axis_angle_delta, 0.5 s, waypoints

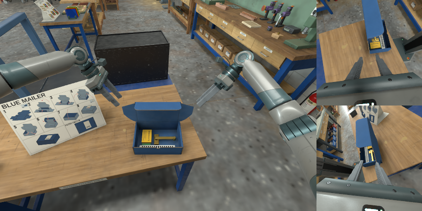R 649 -205 258, -25 64 -73, 84 -22 -49, 47. L 669 206 255, -5 -47 -88, -100 1 5, 50. Base. Head 0 46. Camera 138 0 766, 69 0 -72, 0 -100 0

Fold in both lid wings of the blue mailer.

right position: 1.7 -0.2 -0.2; rotation: -0.30 -0.81 0.50 31.0; gripper: 5.0
left position: 0.0 0.0 0.0
base: 0.0 0.0 0.0
